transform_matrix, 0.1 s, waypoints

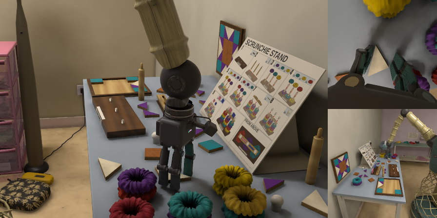R 537 -615 22, 0 0 -100, -87 -50 0, 55. Base. Camera 110 -1238 474, 49 79 -36, 85 -52 3
matrix: 0.497 -0.868 0.004 0.537 -0.868 -0.497 -0.001 -0.615 0.003 -0.003 -1.000 0.022; gripper: 0.055
base: 0.000 0.000 0.000

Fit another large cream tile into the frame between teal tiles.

matrix: 0.497 -0.868 0.005 0.538 -0.868 -0.497 -0.002 -0.615 0.005 -0.003 -1.000 0.022; gripper: 0.046
